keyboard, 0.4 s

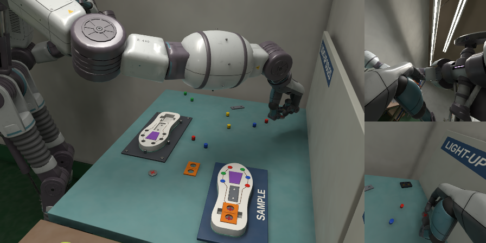R 332 461 877, 1 100 5, 87 -3 50, 7, tips 24 37 133, 27 75 136, 8 55 79. L -437 181 1163, -78 -1 -63, -52 57 64, 119, tips 21 13 152, 30 -130 154, 6 -130 154. Base. Camera 525, 1 48 88, 100 -1 0

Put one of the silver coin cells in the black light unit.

R> d25 f10 w90 k2 q2 l1 x7
